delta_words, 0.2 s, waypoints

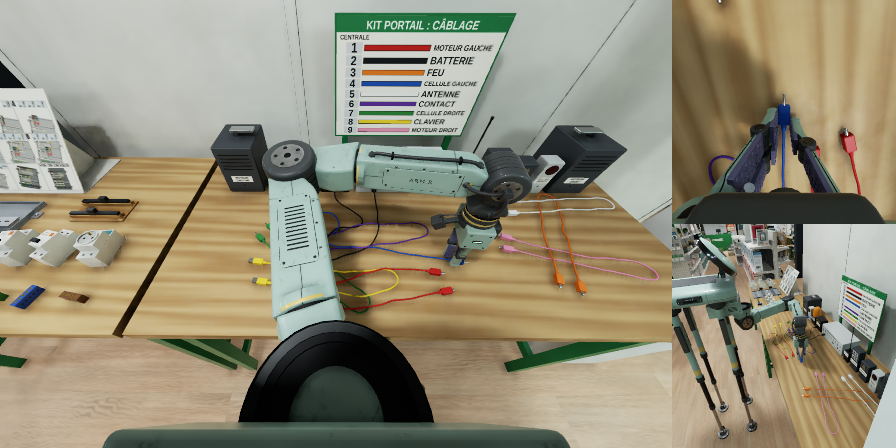R 299 486 296, 8 100 -1, -18 0 -98, 14. Base. Head 0 50. Camera 509, 0 77 64, 100 0 0

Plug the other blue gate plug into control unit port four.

R up 17 away 1 ccw 1 close 14 B500500500
